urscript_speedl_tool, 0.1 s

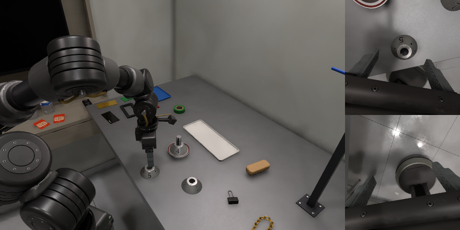R -158 490 195, 0 100 0, -40 0 -92, 110. L -82 585 607, 1 100 0, 9 0 -100, 88. Camera 674, 0 56 83, 100 0 0

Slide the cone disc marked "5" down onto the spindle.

speedl(in_tool([0.000, 0.000, 0.000, 0.00, 0.00, 0.00]), a=5) # right
rq_move(0) # right
speedl(in_tool([-0.007, 0.006, 0.133, 0.01, -0.05, 0.15]), a=5) # left
rq_move(52) # left
